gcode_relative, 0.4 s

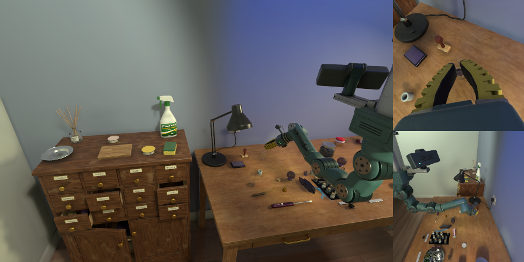R 614 59 99, 51 55 -66, 75 -67 2, 9. Base. Camera -479 717 778, 89 -15 -43, -17 -99 0

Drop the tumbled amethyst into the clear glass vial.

G91 G1 X4.8 Y11.2 Z-4.4 A3.4 B-1.4 C-3.1 S8.2
